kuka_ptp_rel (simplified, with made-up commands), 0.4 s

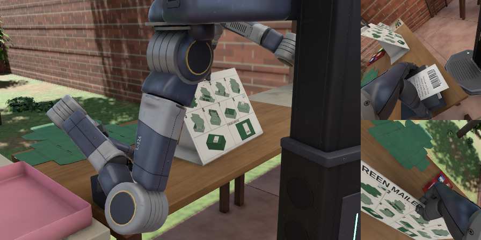R joints 19 84 -57 53 64 -94 1, 627 -143 1033, -29 -14 -95, 85 42 -32, 0, tips 14 37 124, 19 49 125, 3 50 124, -12 50 122, -28 51 109. L joints 106 27 -77 109 71 -113 -73, 289 290 848, -8 -4 -100, -29 96 -1, 96, tips 8 18 119, 18 -114 120, 3 -113 123, -13 -115 118, -28 -103 103. Torso joints 567. Base. Camera -533 496 1255, 87 -40 -28, -42 -91 -3

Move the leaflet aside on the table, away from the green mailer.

R: PTP_REL {A1 -0.01, A2 0.00, A3 0.00, A4 -0.14, A5 0.01, A6 0.05, A7 -0.11}
R: SET_index({index_x -0.9, index_y -1.2, index_z -1.0})
R: SET_ring({ring_x -0.5, ring_y -1.4, ring_z -0.2})
R: SET_little({little_x -1.0, little_y 0.5, little_z 0.9})
L: PTP_REL {A1 -0.12, A2 0.01, A3 0.02, A4 0.00, A5 -0.02, A6 0.04, A7 0.09}
L: SET_thumb({thumb_x -1.0, thumb_y -0.5, thumb_z 0.0})
